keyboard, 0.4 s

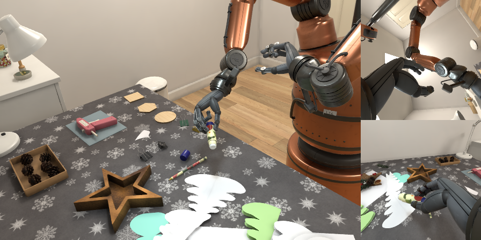R 35 499 773, 10 69 -72, -99 10 -3, 14, tips 13 25 104, 20 49 105, 5 54 106, -9 36 47. L 182 319 790, -79 24 57, -45 40 -80, 44, tips 13 -11 104, 20 -68 105, 5 -68 105, -9 -34 55. Camera 642, -5 51 86, 100 10 0

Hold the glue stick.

R> d16 r60 w5 q11 l12 x13 L> k37 e11 j26
